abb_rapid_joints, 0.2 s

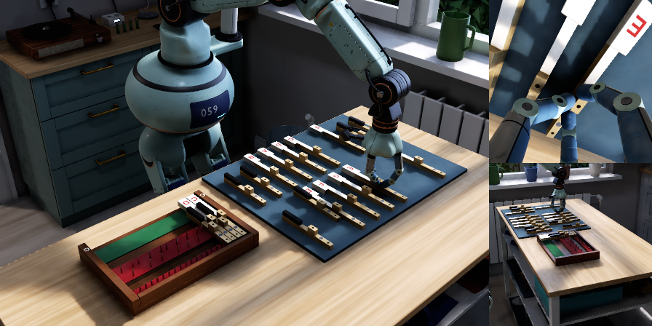R joints -8 61 64 -1 50 -81, 625 95 40, 0 0 -100, 0 100 0, 10, tips 0 -3 144, 17 7 146, -17 7 146. Torso joints 307. Base. Camera 1322 -957 837, -64 56 -52, 66 75 -1
MoveAbsJ [-8.4,61.5,63.7,-1.1,49.6,-80.7], vmax, fine, tool0;
g_MoveTo 10.0;
Set_thumb [0.0,-2.7,143.8];
Set_index [16.9,6.6,145.8];
Set_middle [-16.8,6.8,145.9];
Set_torso [307.0];
Set_base [0.0,0.0,0.0];

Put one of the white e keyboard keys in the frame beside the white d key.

MoveAbsJ [-8.4,60.0,64.4,-1.0,50.4,-80.8], vmax, fine, tool0;
g_MoveTo 0.0;
Set_index [8.2,4.7,142.3];
Set_middle [-8.8,5.3,142.8];
